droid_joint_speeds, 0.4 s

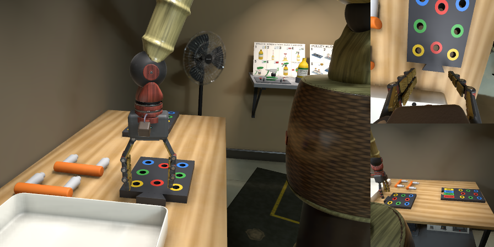R joints -31 55 1 102 1 22 103, 536 309 68, 0 0 -100, -95 -31 0, 91. Torso joints 364. Base. Camera 278 953 444, 24 -92 -31, -96 -27 3

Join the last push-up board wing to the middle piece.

[-0.01, 0.12, 0.05, -0.08, 0.00, -0.08, -0.01, 0.31, 0.000, 0.000, 0.000, 0.000]
